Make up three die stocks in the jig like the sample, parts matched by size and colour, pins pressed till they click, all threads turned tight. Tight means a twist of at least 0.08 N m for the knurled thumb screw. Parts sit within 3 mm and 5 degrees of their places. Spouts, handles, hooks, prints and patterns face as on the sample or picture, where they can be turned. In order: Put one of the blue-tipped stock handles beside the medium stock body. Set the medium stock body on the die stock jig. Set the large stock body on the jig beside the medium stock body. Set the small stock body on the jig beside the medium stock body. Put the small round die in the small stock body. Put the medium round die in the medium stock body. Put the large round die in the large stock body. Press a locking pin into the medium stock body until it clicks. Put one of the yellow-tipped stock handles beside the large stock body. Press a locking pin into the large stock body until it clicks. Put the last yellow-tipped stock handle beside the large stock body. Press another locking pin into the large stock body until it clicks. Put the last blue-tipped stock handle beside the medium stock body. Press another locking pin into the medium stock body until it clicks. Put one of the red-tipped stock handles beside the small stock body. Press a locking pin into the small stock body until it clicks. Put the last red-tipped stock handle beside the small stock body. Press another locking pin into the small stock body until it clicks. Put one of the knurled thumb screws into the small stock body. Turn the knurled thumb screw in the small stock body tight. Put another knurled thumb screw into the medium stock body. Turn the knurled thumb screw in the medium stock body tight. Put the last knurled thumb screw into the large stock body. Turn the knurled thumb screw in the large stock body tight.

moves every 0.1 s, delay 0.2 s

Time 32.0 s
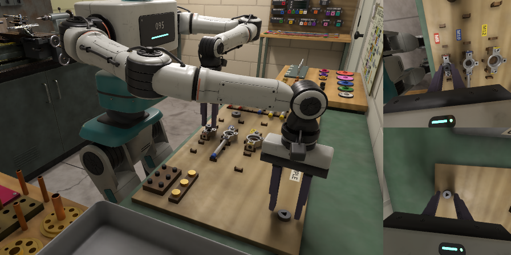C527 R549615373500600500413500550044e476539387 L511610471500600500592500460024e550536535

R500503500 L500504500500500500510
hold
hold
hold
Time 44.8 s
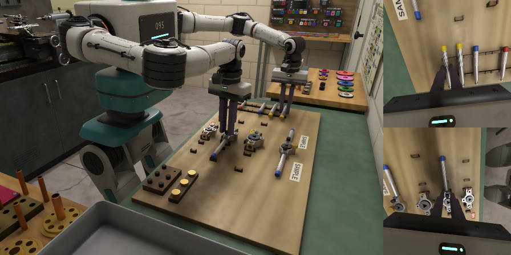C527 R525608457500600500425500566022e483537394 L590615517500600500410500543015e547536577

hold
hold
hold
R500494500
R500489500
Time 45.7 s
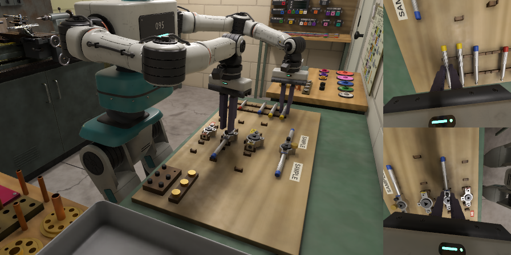C527 R525604457500600500424500565019e483535394 L590615517500600500410500543015e547536577

hold
R500501500
hold
hold
hold
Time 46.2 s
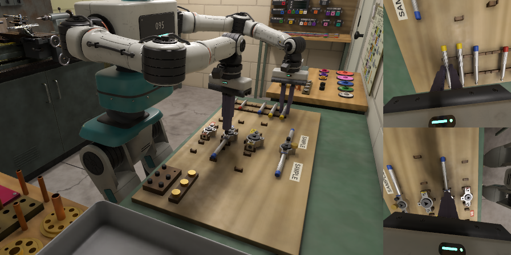C527 R525604457500600500424500565000e483535394 L590615517500600500410500543015e547536577

R500503500
R500505500
R500508500
R499509500
R499511500
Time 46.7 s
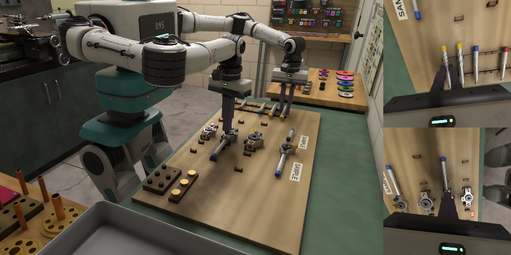C527 R525606457501600500424500565000e483535394 L590615517500600500410500543015e547536577

R499514500
R499515500500500501500
R499512500
hold
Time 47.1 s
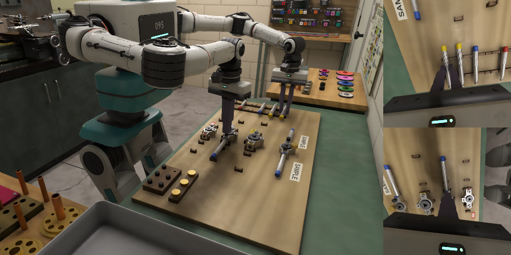C527 R525607457501600500424501566000e483536394 L590615517500600500410501543015e547536577

hold
R499505500 L501492500
R499498500500500501523 L501485500
R496492497 L499480498500505500500
R493488494 L495480495500513500500
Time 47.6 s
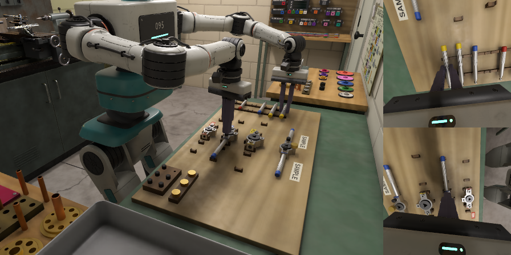C527 R525607457500600500424500565000e483536395 L590612517500600500410501543015e547535578

R486492489 L491486489500525500500
R480497483 L487494485501537501500e503494492
R475499478 L484497482501547500500
R472499476 L482498480500552500500
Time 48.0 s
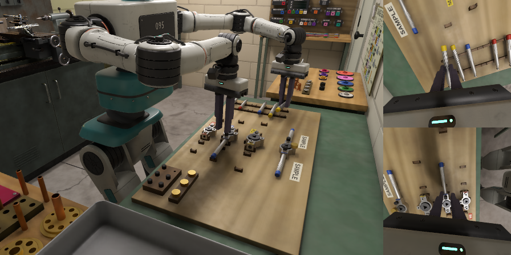C527 R518604451500600500424500565023e478534389 L586607512500600501437500578015e548533576

R471500476500499500500 L481500479499554500500
R470501475 L481500479499555501500
R470501475 L481500479500555501500
R470500475e466496481 L481500480500555500500
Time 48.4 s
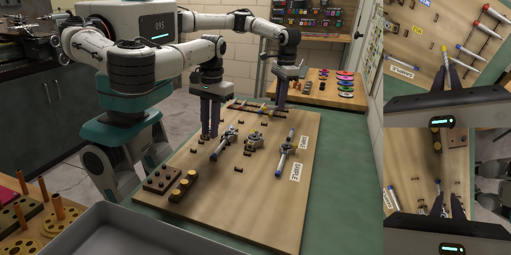C527 R507603441501600500424501565023e465534378 L579606504500600500504500600015e549533572

R471500475 L481500480499555500500
R471500475 L481499480499555500500e503497487
R470500475 L481499479500555500500e503496485
R470500475 L481499479500555500500
